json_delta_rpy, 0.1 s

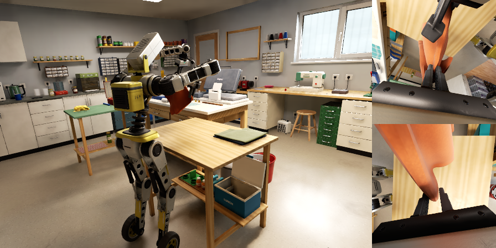R 468 -95 296, -1 36 -93, 100 1 -1, 26. L 468 15 459, 0 39 -92, -100 0 0, 7. Base. Camera -924 -1046 549, 78 57 -27, 58 -82 -5

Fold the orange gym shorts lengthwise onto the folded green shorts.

{"right": {"position": {"x": 0.0, "y": 1.0, "z": -0.6}, "grip": 0.31}, "left": {"grip": 0.05}}
